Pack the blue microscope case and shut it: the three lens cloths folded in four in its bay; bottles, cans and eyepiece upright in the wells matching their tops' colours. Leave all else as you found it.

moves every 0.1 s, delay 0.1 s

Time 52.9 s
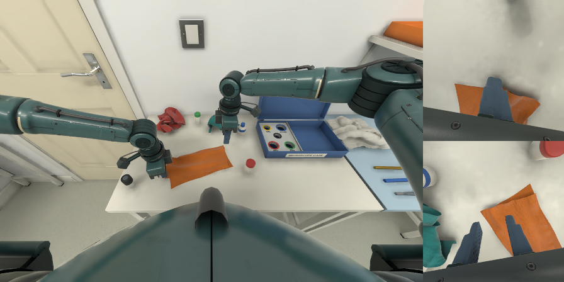C548 R515599344500600500500500400036e578529307 L455618313500600500474500596000e392528292 E500548

L500504500
hold
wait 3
L501501498
L501501496
L502501493
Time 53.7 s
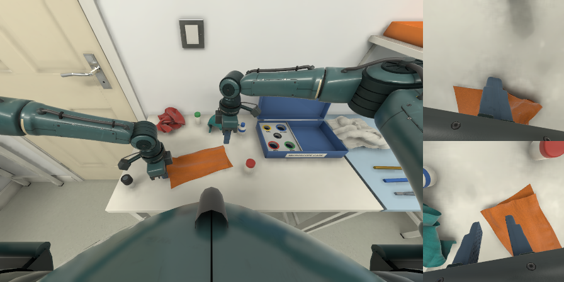C548 R515599344500600500500500400036e578529307 L456619312500600500474500596000e392529292 E500548

L502501492
L502501492
L503501491
L503501491
L503501491
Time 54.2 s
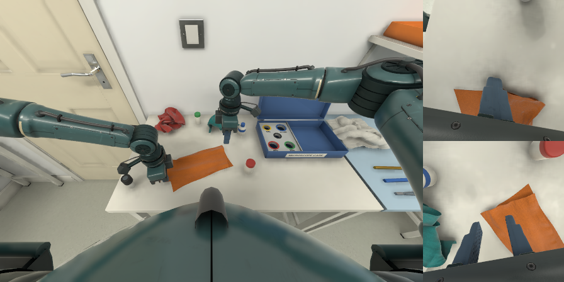C548 R515599344500600500500500400036e578529307 L457619308500600500474500596000e392529292 E500548

L503501490e503498502
L503501490
L503501491
L502501492
L501501494
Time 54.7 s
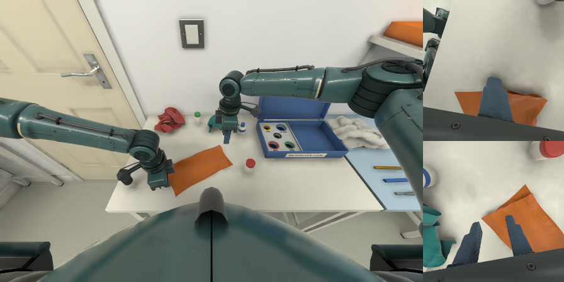C548 R515599344500600500500500400036e578529307 L459619304500600500474500597000e393529293 E500548

L501501495
hold
L500500498
L500495499
L499488500499500500510
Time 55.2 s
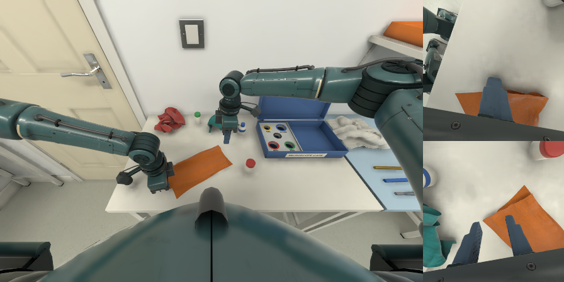C548 R515599344500600500500500400036e578529307 L459618302500600500474500597000e393528293 E500548

L495476501
L490467500500500500520
L486464500
L484466500500500500513
L485475500e486487481
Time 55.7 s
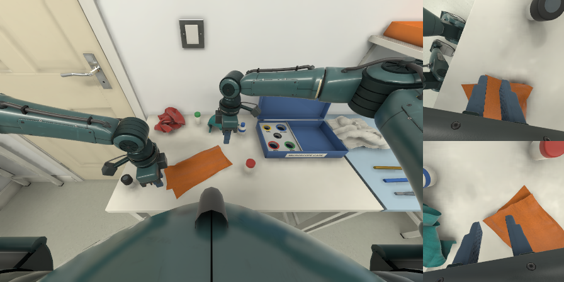C548 R515599344500600500500500400036e578529307 L454603302500600500474500596024e385521284 E500548

L488485500
L493493500
hold
hold
hold
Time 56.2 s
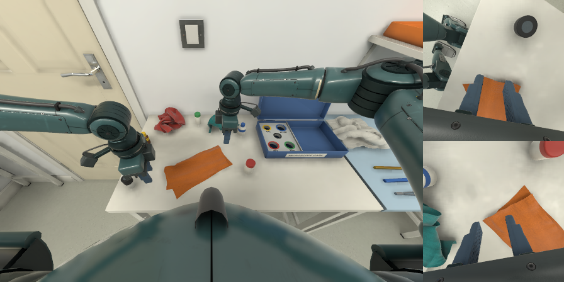C548 R515599344500600500500500400036e578529307 L450597302500600500474500597030e382519280 E500548

L503505501500499500500
L506509502500497500500
L509514502500495500500
L512517503500494500500
L513519503500493500500
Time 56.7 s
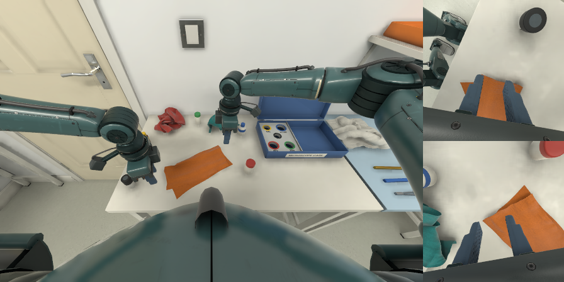C548 R515599344500600500500500400036e578529307 L454603303500600500468500595030e386521285 E500548

L513519503500493500500
L512519503500493500500
L511519502500494500500
L507519501
L503517501
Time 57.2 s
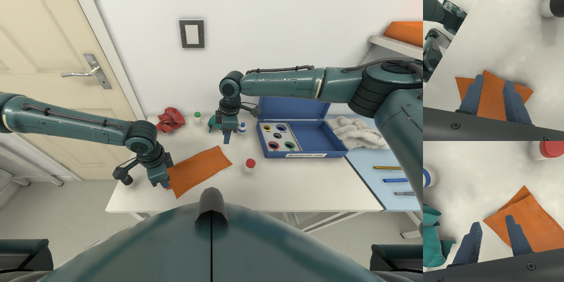C548 R515599344500600500500500400036e578529307 L460613304500600499458500591030e393526292 E500548

L500513501
L500510500e504502503
L500507500
L500505500
L500503500
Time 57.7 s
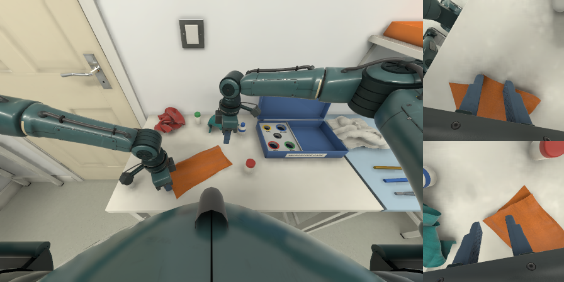C548 R515599344500600500500500400036e578529307 L460618305500600500458500591030e394528294 E500548

hold
hold
hold
L500501500500500500492
hold
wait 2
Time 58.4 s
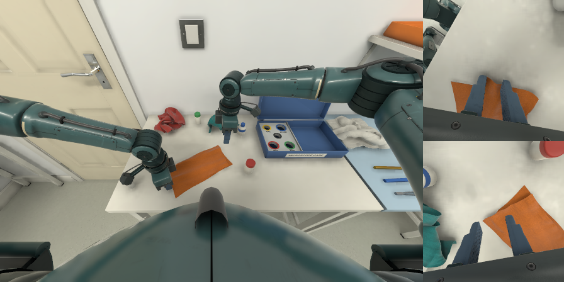C548 R515599344500600500500500400036e578529307 L460618305500600500458500591022e394528294 E500548

L499501499499500500496
hold
hold
hold
L500502499500500500495
hold
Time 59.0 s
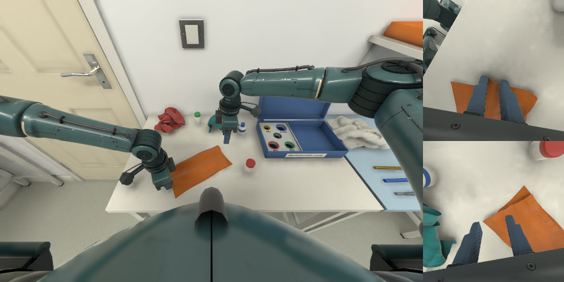C548 R515599344500600500500500400036e578529307 L460618305500600500458500591014e394528294 E500548

hold
hold
L500501499499500500493
L500501499499500500493
hold
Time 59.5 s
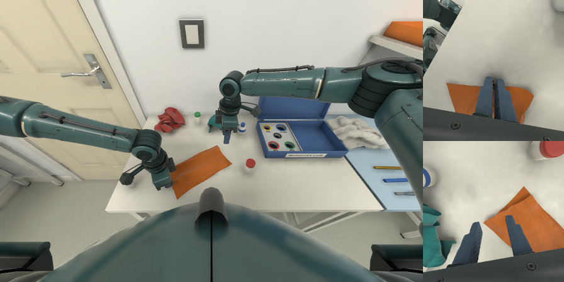C548 R515599344500600500500500400036e578529307 L460618305500600500458500591004e394528294 E500548

L499501499500500500505
L499502499500500500495
hold
L500501500
hold
hold
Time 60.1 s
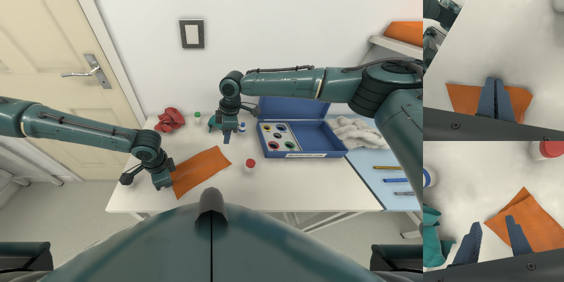C548 R515599344500600500500500400036e578529307 L460618305500600500458500591002e394528294 E500548

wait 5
L500498501
L499494502
L499488504
L499484505
L499484506
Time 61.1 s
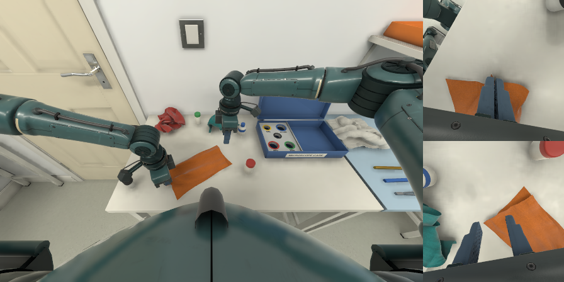C548 R515599344500600500500500400036e578529307 L459614306500600500458500591002e393526293 E500548

L500485507500499501500
L501485509
L501485509500499500500
L501485509500498500500
L501485509
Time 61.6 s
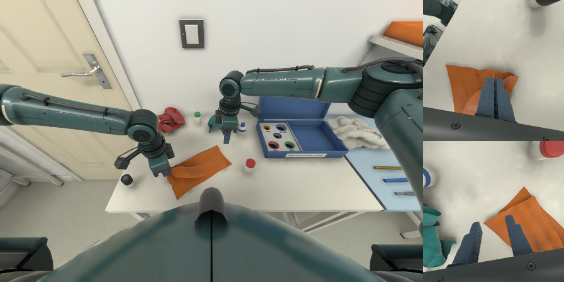C548 R515599344500600500500500400036e578529307 L460605311500600500456500590002e393522292 E500548

L501486508500499500500
L501488507
L501491505500499500500
L501494504
hold
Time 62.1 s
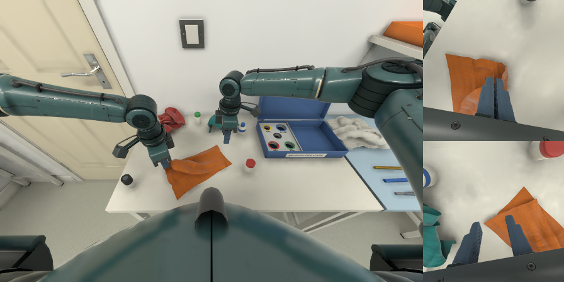C548 R515599344500600500500500400036e578529307 L460600314500600500454500589002e393520292 E500548

hold
hold
R500500498500498500500 L498502503
R501501497500496500500 L496505506500499500500e500500500
R501501496500494500500 L494509509500498500500e499502500
R502501495500493500500 L493510512500498500500e500504501
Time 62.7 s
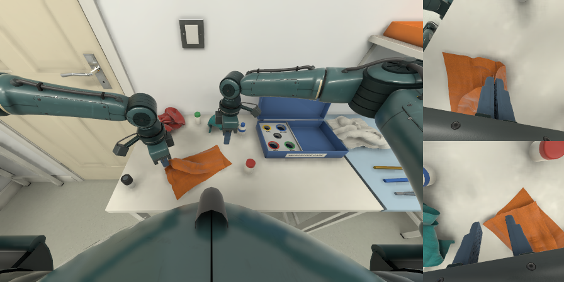C548 R515600343500600500505500400036e579529307 L459602316500600500453500588002e393520292 E500548

R502502494500492500500 L493511513500498500500
R502502493500491501500 L493511513500498500500
R502502494500491501500 L493511511500498500500
R502501494500492500500 L494509510
R501501494500492500500 L495507508
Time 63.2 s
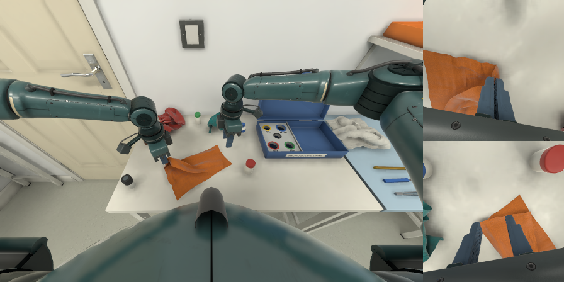C548 R516601340500600500520500402036e581529306 L455607322500600499451500587002e393524292 E500548

R501501494501491500500 L497504505500499500510
R502501494501491500500 L499502502
R502501494500492500500 L500500501501500500522
R502502494500492500500 L500498500501500500500
R502502494500491500500 L500494499500500500513
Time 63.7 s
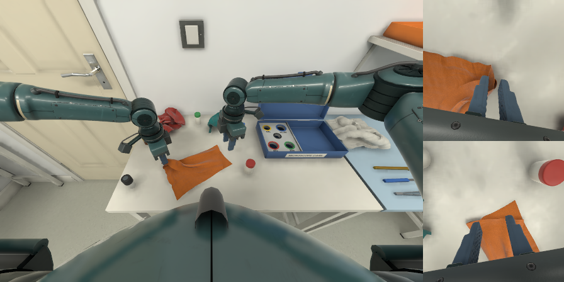C548 R517601337500600500535500406036e583530305 L454609324500600500450500587025e393524292 E500548

R502501494500491500500 L500489498
R501501494500492500500 L501484495500499500500
R501501493500492500500 L505478487500495500500
R502502493500492500497 L511475479500492500500e500485496
R502502495500493500500 L517483472500493500500e504487500
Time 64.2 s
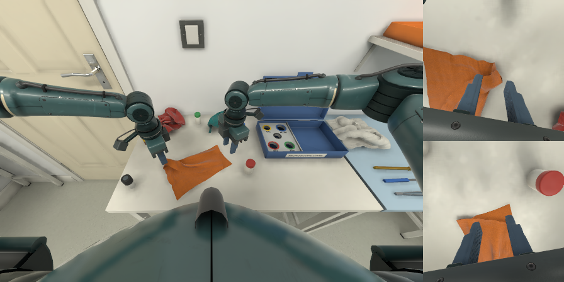C548 R518602333500600500550500414033e585530304 L457599319500600500444500583033e392519290 E500548

R501501495500493500500 L521496467e510494506
R501501496500495500500 L522507465e513498510
R501500498500497500500 L521514466
R501500499500498500500 L517515472
R500500500 L513512480
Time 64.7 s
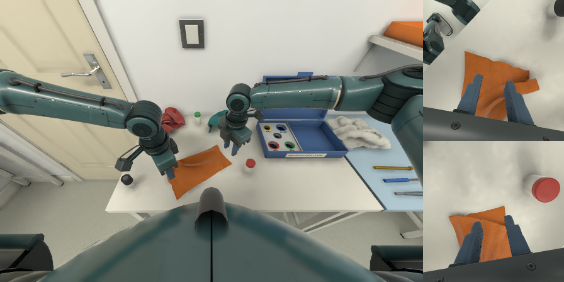C548 R518602332500600500557500418033e586530304 L467601303500600500442500582033e398519295 E500548

L507507489
hold
hold
hold
R500504499 L500503499499501500500
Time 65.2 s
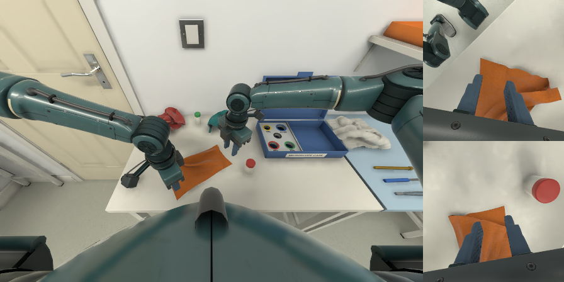C548 R518602332500600500558500418033e586530304 L469604299500600500442500582033e400520296 E500548

R500508499500499500497 L501508497499503500497
R500514499500498500500e498503501 L501513496500504500500
R500517498500498500500 L501516495501505500500
R499519498500498500500 L501518495500504500500
R499519499500498500500 L501518496500503500500
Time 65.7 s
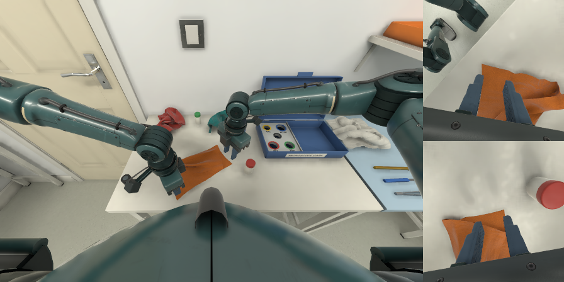C548 R518610331500600500560500420030e585533305 L470611297500600500448500585030e402524298 E500548

R500517500 L500516498500502500500
R500514500 L500514499
R500511499 L500511500
R500508499 L500508500
R500506500 L500506500
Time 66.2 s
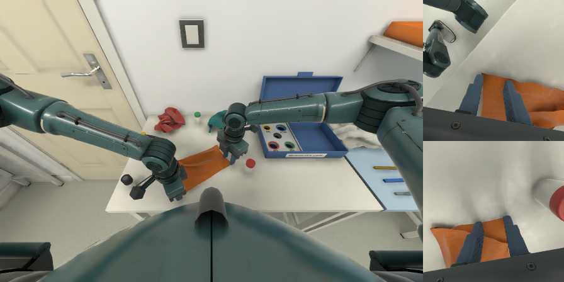C548 R518617330500600500561500421030e584537305 L470618296500600500450500586030e403528300 E500548

R500505501 L500505500
R500504500
hold
R500501500 L500501500500500500497
L500501500500500500490
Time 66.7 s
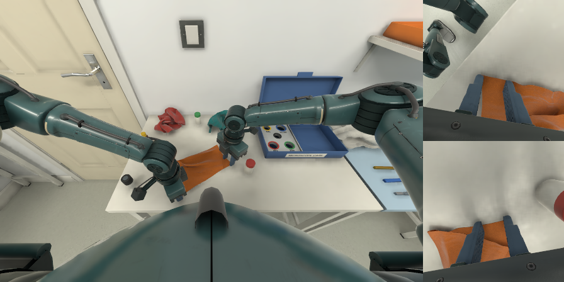C548 R518618331500600500561500421030e584538305 L470619296500600500449500586029e403529300 E500548

L500501500500500500504
L500501500500500500509
hold
hold
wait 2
R500502500500500500492 L499501500500500500493
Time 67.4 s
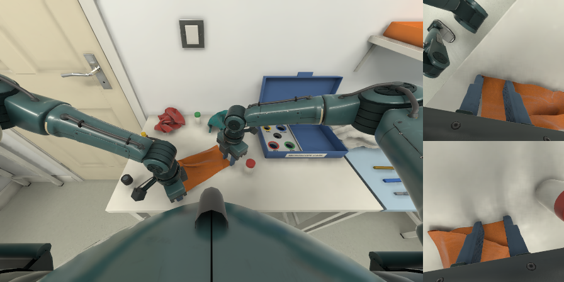C548 R518618331500600500561500421030e584538305 L470619296500600500449500586029e403529300 E500548

hold
R501502500500500500490
hold
R500502499499500500510
hold
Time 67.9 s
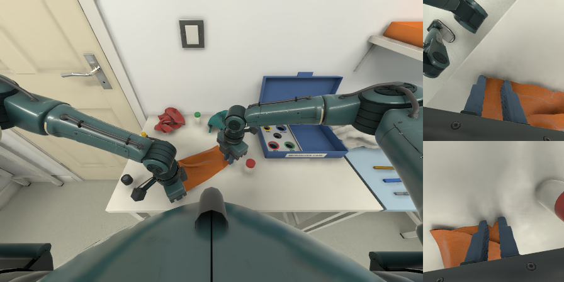C548 R518618331500600501561500421015e584538305 L470619296500600500449500586023e403529300 E500548

L500501500499500500503
R501502500
hold
L500501501500500500497
hold
